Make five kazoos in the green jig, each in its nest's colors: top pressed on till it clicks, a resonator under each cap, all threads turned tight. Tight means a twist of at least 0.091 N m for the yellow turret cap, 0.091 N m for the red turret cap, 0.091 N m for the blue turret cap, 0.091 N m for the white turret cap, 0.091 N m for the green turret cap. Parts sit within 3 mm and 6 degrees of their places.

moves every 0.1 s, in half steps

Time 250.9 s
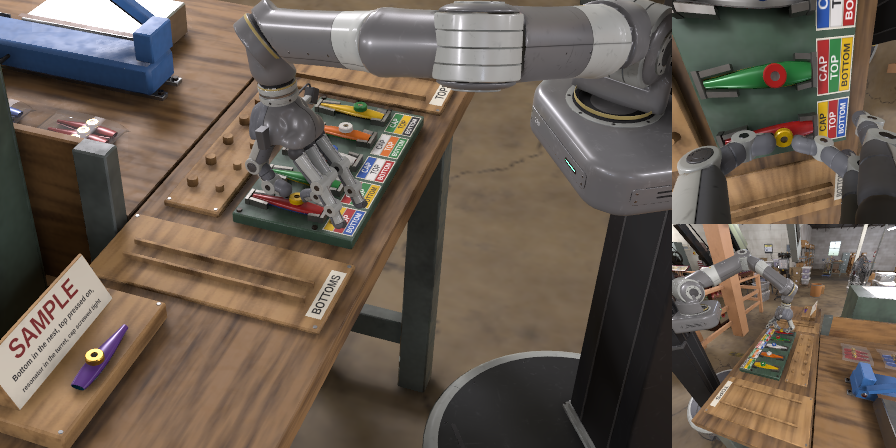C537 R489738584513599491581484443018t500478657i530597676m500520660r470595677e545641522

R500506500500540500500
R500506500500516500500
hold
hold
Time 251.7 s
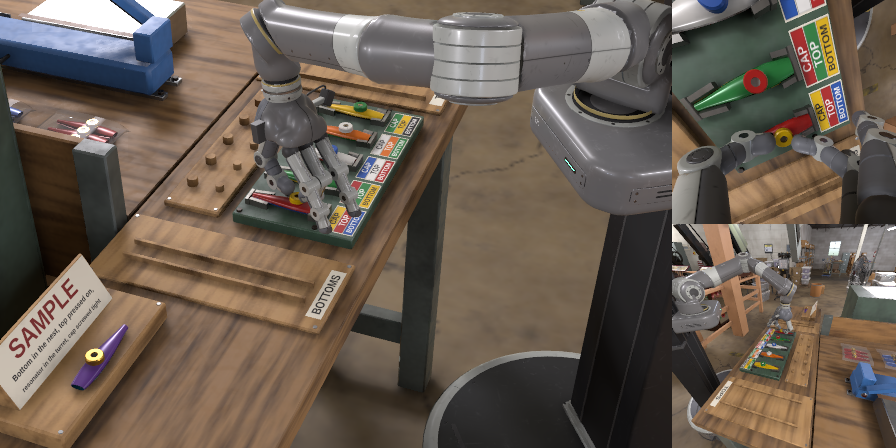C537 R489738584511599489569484430019t500478658i530597676m500520660r470595677e545643521

R500498500500488500500t500496500m500504500
R500498500500468500500i500510494r500511494
R500498500500434500500i500516490m500502500r500517491
R500500500500402498500i500520487r500517490
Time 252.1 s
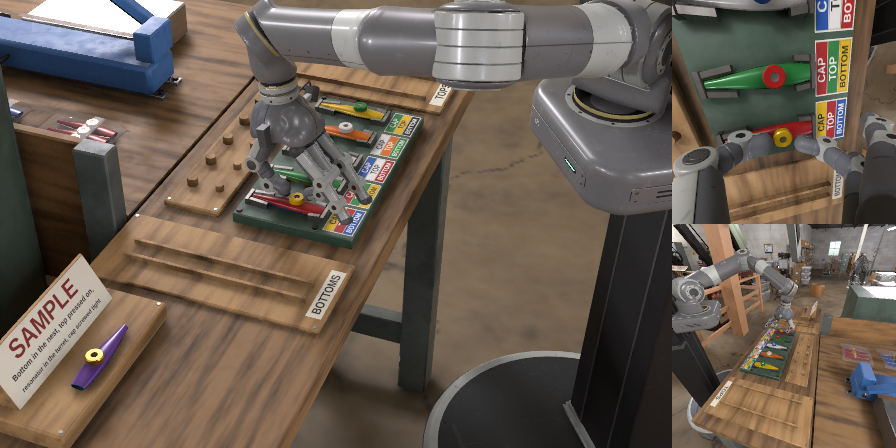C537 R489737584515599493590484460026t500474658i530608669m500523660r470607670e546639522

R498500500500388500500i500516489m500501500r500516489
R498500498500384500500i500512491r500513490
R500498498502384500500r500510492
R502498498502386500500i500504497r500506495
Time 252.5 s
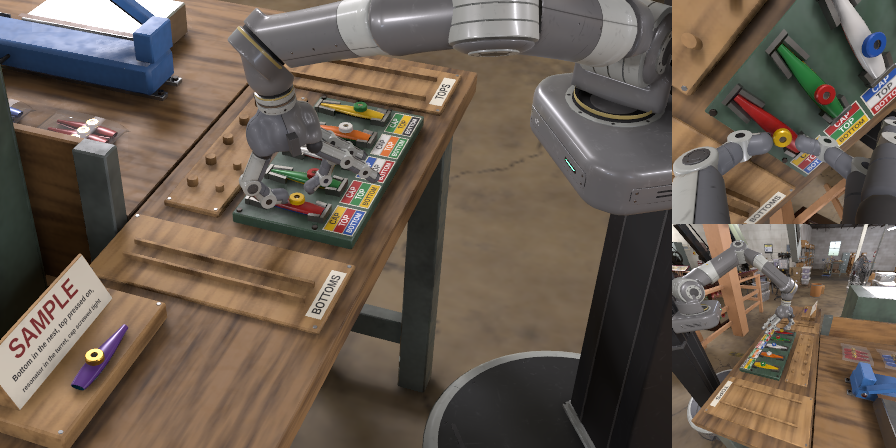C537 R489737584514599508587484546027t500474658i530624658m500524660r470622659e549628524

R502500498500386500500
R500500498500386500500r500502498
R502500500500386500500i500502498e530444521
R502500500500386500500
